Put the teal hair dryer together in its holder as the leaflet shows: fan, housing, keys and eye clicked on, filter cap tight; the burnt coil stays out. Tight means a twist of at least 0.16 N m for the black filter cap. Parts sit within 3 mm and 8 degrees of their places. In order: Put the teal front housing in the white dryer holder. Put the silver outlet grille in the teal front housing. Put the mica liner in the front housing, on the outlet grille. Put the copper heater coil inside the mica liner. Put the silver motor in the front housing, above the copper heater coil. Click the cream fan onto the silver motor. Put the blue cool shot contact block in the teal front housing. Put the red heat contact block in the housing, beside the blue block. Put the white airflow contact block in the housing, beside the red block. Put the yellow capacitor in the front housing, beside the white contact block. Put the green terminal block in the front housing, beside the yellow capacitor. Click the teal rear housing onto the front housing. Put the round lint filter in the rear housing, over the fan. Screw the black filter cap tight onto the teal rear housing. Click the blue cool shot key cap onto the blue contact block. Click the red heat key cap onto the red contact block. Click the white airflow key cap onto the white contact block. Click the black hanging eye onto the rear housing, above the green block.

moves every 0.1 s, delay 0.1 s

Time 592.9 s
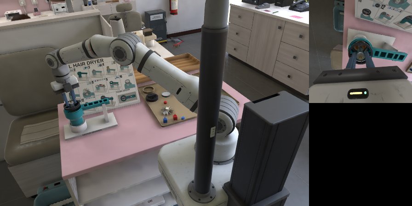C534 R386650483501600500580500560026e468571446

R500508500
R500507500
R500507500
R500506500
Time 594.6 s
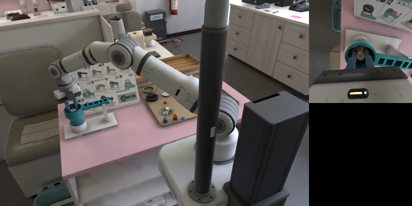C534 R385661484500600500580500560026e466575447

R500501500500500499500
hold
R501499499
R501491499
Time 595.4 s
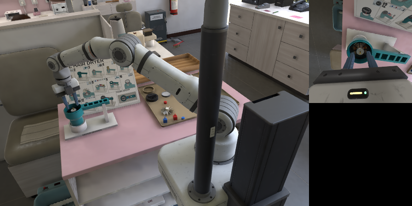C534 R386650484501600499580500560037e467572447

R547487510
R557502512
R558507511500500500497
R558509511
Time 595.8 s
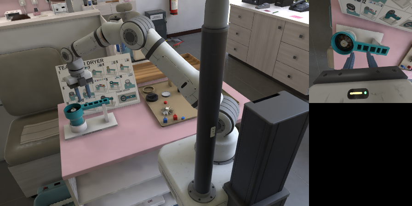C534 R408646489500600499580500560037e483554447

R559509512
R558508512
R558508512
R558509511
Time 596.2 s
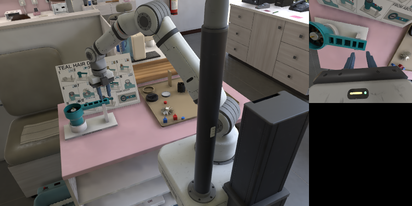C534 R432650495500600499580500560034e496544448

R558509512500500500500
R557509512
R557508512
R558509511
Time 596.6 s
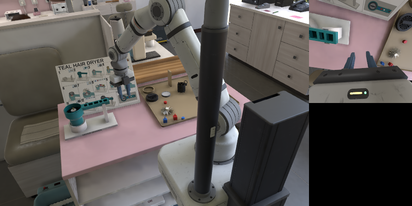C534 R452654500500600499580500560034e505540449

R558509511
R558509512
R557511512
R556514511
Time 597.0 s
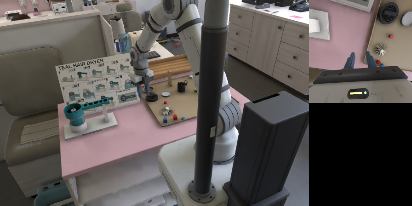C534 R476657506500600499580500560034e515536451

R554519511501500500500
R549526510
R542532508
R528531505
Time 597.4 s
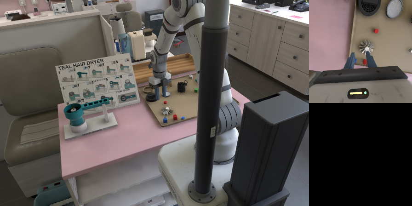C534 R497666511500600500580500560034e523536456

R515527503
R506518501
R502511500
R500505500
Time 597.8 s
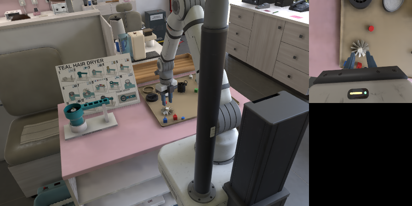C534 R503676513500600500580500560034e524541464

hold
hold
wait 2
R499505500
R498511500
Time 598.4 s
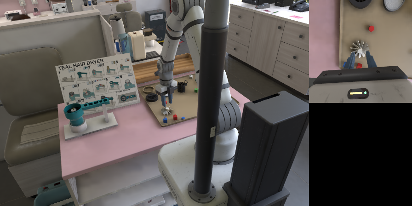C534 R503677513500600500580500560034e523541465

R498517500
R499519500
R500515500
R500509499
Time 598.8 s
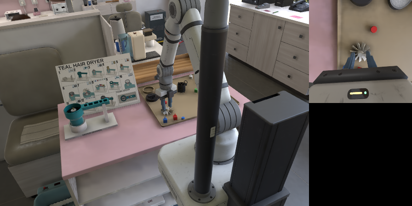C534 R502684513500600500580500560034e521545469

hold
R500501500
hold
R500500500500500500466
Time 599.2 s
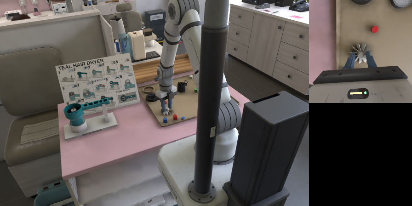C534 R502686513500600500580500560034e521546471

hold
hold
hold
hold
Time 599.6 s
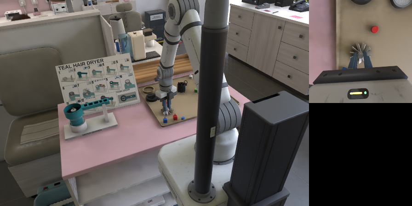C534 R502686513500600500580500560016e521546471

hold
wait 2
R500491500
R499480500
R495465499
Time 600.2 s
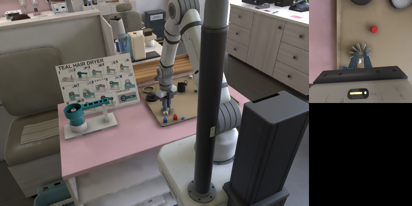C534 R502684513500600500580500560016e521545470

R488455497
R478452495
R469455493
R461462492
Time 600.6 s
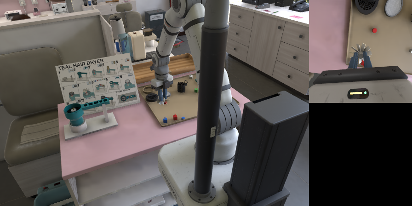C534 R494664510500600501580499560016e523536455

R455468492
R451475490
R449480490
R447485489
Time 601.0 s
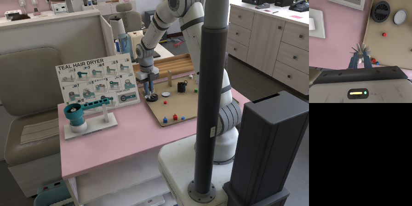C534 R477653506500600501580499560016e520534450

R446488489
R445491489
R445493489
R445496489
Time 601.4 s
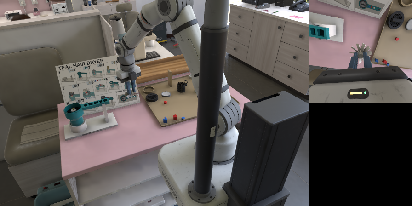C534 R455648501500600500580499560016e511536447

R445497488
R445498488
R445497489
R445498489
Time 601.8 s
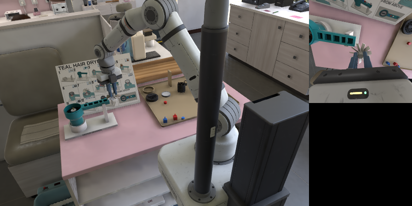C534 R430647494500600500580500560016e496544447

R445498489
R445498489
R445497489
R445498488500500500500
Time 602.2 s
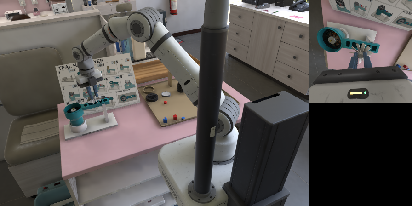C534 R410646490500600500580500560016e486551447

R446498489
R453500490
R464503493
R478505495
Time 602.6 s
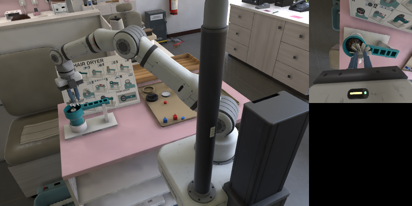C534 R390646484501600500580499560016e472565446

R490507498
R497508499
R500508500
R500505500
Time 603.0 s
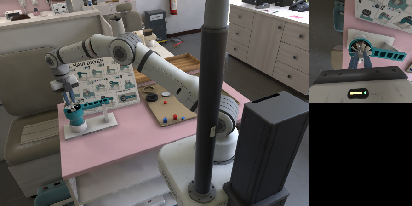C534 R385649483500600500580500560016e468571446

hold
hold
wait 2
R500502501
R500505501499500499500
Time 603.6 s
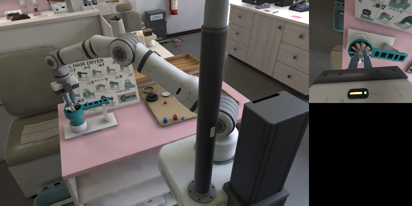C534 R385650484500600500580500560016e468571446

R500508501
R500509501
R501508500
R500509500
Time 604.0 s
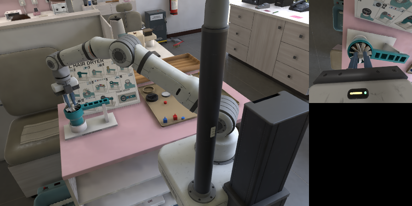C534 R386653484501600499580500560016e467573447

hold
hold
R500501500
R500503500
R500505500
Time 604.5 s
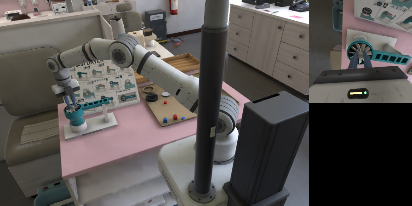C534 R385654484501600499580500560016e467573447

R500508500
R500511500
R500513500
hold
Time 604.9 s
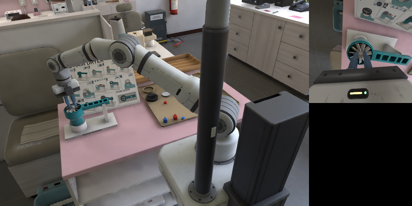C534 R385654484500600500580500560016e467573447

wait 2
R500506500
R500501500500500499512
R500500500
hold
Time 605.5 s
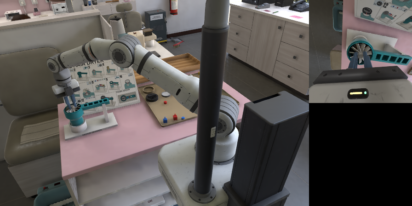C534 R385654484501600500580500560016e467573447

hold
R500498500
R500490500
R503482500
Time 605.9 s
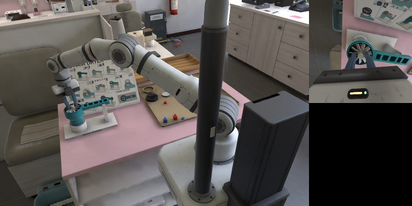C534 R385654484501600500580499560028e467573447

R517475500500503500500
R533476500500505500500
R547486501500507500500
R554501501500507500506
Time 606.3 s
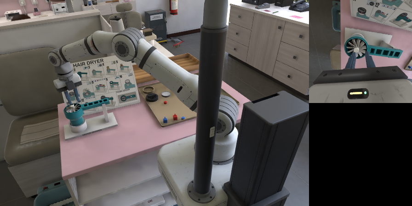C534 R394645484501600500583500556028e476560446

R556511501500507500500
R556513500500507500500
R556513500500507500500
R555513500500507499500
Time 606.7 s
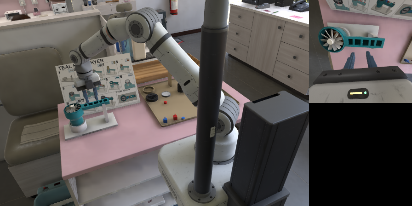C534 R417649485500600500588500547034e490547444

R555514500500507499500
R555514500500507500500
R556513501500507500500
R556513501500507499500
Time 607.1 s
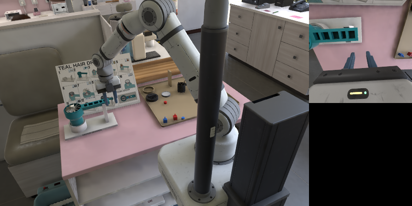C534 R440655487500600500592500538034e501539444

R555514500500507499500
R555514500500507500500
R555514500500507500500
R555513501500507499500
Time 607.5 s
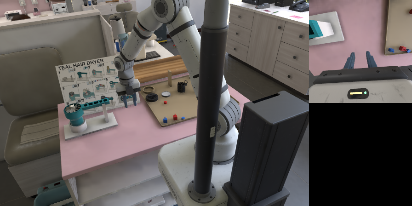C534 R463661488500600500596501529034e511535445

R555514500500507499500
R555514500501507500500
R553514500501507500500
R549513501500506499500
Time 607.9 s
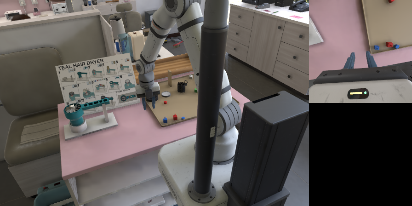C534 R482666489500600500598500520034e518533446

R537513501500504499500
R525513500500502500500
R513511499500501500500
R505508500
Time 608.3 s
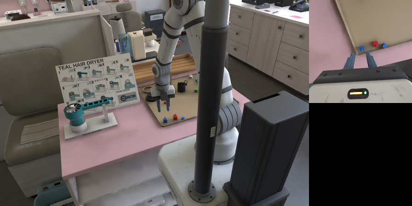C534 R498672490499600500599501514034e523533450

R501504501
hold
hold
hold
hold
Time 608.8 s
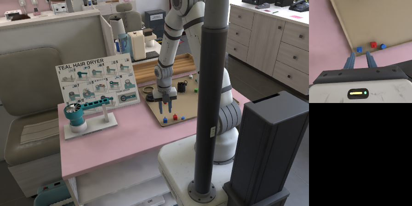C534 R500674490500600500599500514034e523534451

R499508499500502499500
R497516497500504499500
R497524498500504500500
R498526499
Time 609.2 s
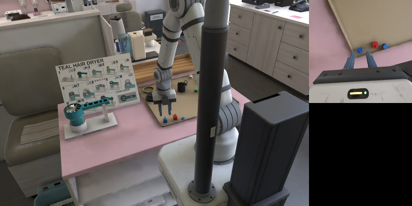C534 R499678489501600500599499510034e521535454

R500520499
R500512499
R500505500
hold
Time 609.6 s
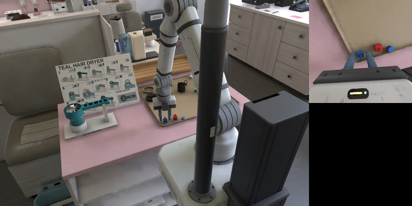C534 R499686489500600500600500509034e516541460

hold
R500500500500500500466
hold
hold
hold
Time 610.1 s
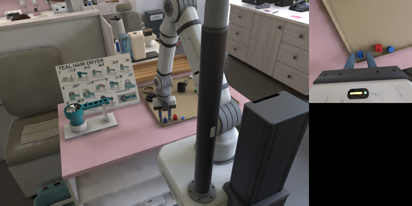C534 R499686489500600500600500509024e516541461

hold
hold
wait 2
R500491500500501500500
R497481500500503500500
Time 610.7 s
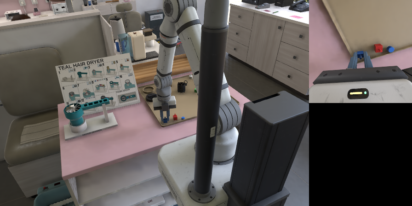C534 R499686489500600500600500509019e517540460

R486469500500509500500
R473463501500514500500
R460465502500518500500
R453471502500519500500
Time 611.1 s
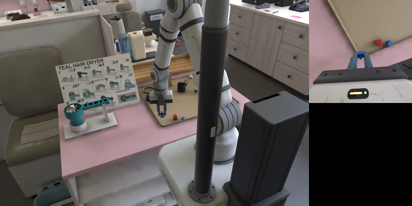C534 R491673489500600500600500495019e518534449

R449476502500519500500
R448479502500518500500
R448480502500519500500
R448480503500519500500
